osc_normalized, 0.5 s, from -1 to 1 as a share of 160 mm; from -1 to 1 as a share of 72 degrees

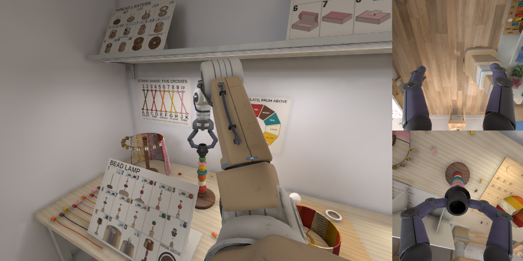R 260 -696 283, 0 1 -100, -96 -29 0, 32, tips 0 -25 130, 0 23 130. L 436 362 296, 0 0 -100, 0 -100 0, 126, tips 0 75 146, 0 -74 147. Base. Head -69 19. Camera 56 -89 594, 34 -88 -33, -93 -36 0

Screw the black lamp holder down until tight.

[0.000, -0.001, -0.003, -0.005, 0.005, -0.805, 0.74, 0.000, 0.000, 0.000, 0.000, 0.000, 0.000, -0.002, 0.001, 0.000, 0.000, 0.000, 0.000, -1.00, 0.000, 0.000, 0.000, 0.000, 0.000, 0.000, 0.000, 0.000, 0.000, 0.000, 0.000]
